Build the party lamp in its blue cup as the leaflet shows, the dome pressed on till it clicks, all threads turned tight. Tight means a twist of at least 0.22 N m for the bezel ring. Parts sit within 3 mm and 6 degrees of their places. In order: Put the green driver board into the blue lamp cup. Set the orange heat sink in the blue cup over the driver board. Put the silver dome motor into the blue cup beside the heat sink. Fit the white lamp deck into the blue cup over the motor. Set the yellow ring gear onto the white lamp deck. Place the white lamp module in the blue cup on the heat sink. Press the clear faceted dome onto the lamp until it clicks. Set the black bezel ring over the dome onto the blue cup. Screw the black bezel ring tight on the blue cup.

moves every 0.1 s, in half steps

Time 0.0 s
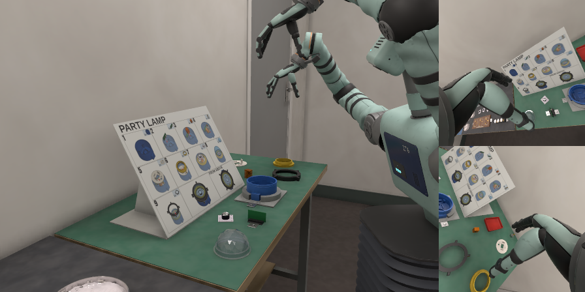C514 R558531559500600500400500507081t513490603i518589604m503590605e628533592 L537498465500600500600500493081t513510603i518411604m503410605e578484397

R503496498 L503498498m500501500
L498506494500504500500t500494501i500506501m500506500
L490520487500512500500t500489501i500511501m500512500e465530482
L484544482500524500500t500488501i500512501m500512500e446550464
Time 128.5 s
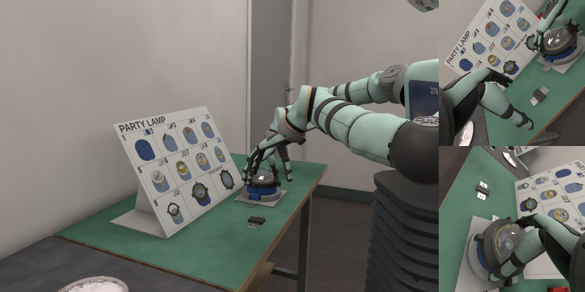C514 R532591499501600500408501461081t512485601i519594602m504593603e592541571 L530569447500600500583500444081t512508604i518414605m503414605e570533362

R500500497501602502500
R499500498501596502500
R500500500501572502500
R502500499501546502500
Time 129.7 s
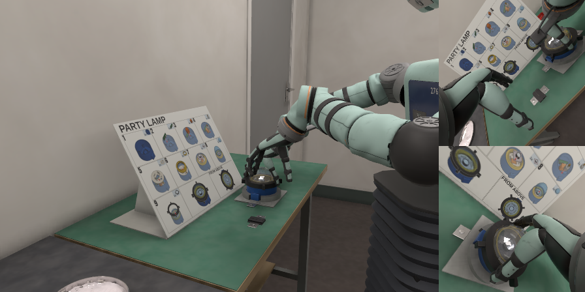C514 R531590498500600500425500566081t509485600i521593602m506594604e580547552 L530569447500600501583500444081t512508604i518414605m503414605e570533362

hold
hold
hold
hold
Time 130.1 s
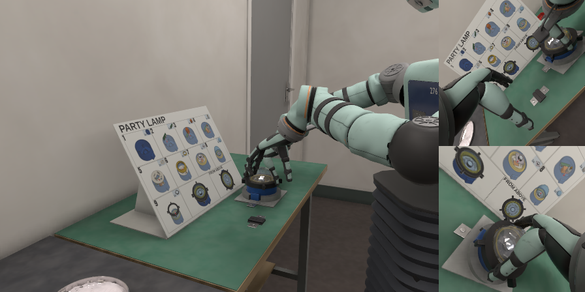C514 R531590498500600500421501561081t513485601i519593602m504593604e580547553 L530569447500600500583500444081t512508604i518414605m503414605e570533362

Rt503513503i497487503m499491501
R504496502t502506502i498494502m499496501
Rt500499500i500501500m500501500
Rt500499499i500501499m500501499
Rt501498499i500501499m500501499
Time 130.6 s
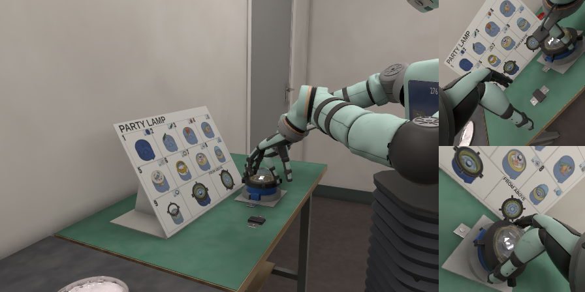C514 R531590499500600500422500562081t512483600i520595601m505595603e580547553 L530569447500600500583500444081t512508604i518414605m503414605e570533362

Rt500498498i499501498m500502498
R501490502t499497498i499504498m500504497
R503480500t497496497i498506496m499505496
R502466499500496500500t500497498i499504497
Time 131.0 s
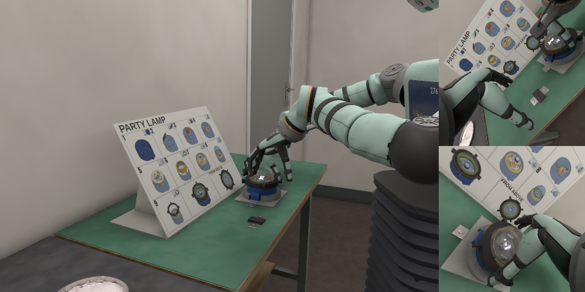C514 R531588499500600500422500562081t511479598i519599598m504599599e580546553 L530569447500600500583500444081t512508604i518414605m503414605e570533362

R502452499500488500500i499502499
R503442500500478500500
R503440500500468500500t501500500
R501452502500464500500
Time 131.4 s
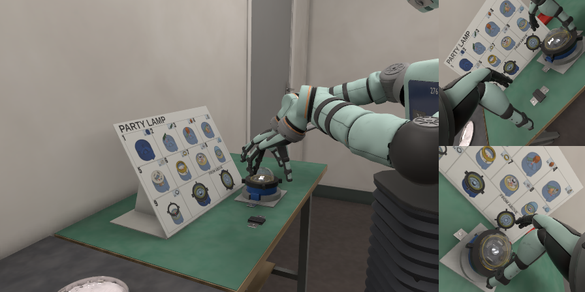C514 R531576499500600500411500546081t512478597i518601598m504601598e580541556 L530569447500600501583500444081t512508604i518414605m503414605e570533362

R501468502500466500500
R503484500500480500500
hold
hold
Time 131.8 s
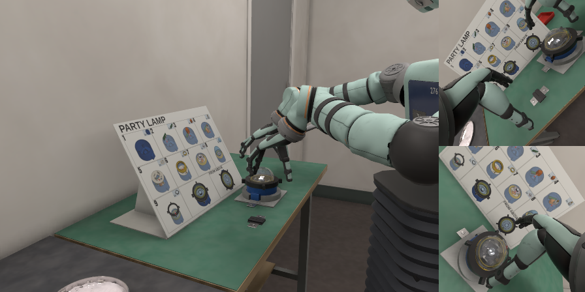C514 R531573499500600500406500534081t513479597i518601598m504601598e582540559 L530569447500600500583500444081t512508604i518414605m503414605e570533362

R503488513
R504478528
R506466546
R507454561
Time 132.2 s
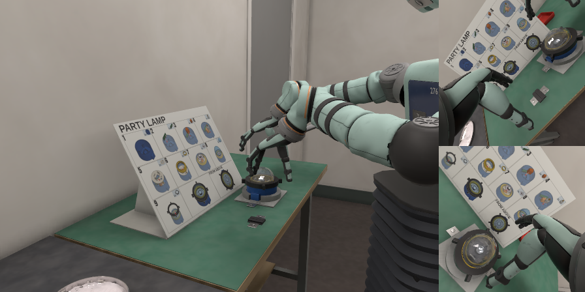C514 R532568506500600500406500535081t513479597i518601598m504601598e584537564 L530569447500600501583500444081t512508604i518414605m503414605e570533362

R507444573
R508442581e544470552
R508458578
R508480568
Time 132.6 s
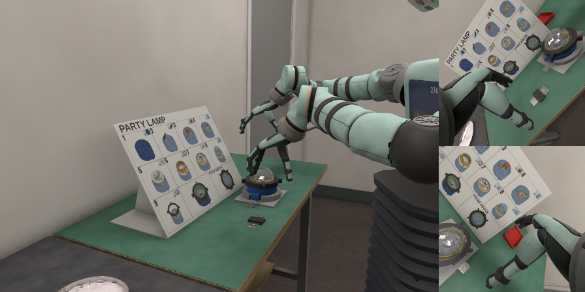C514 R533558523500600499406500534081t513479597i518600598m504601598e594531576 L530569447500600500583500444081t512508604i518414605m503414605e570533362

R504504548
R503516526
R501512512
hold
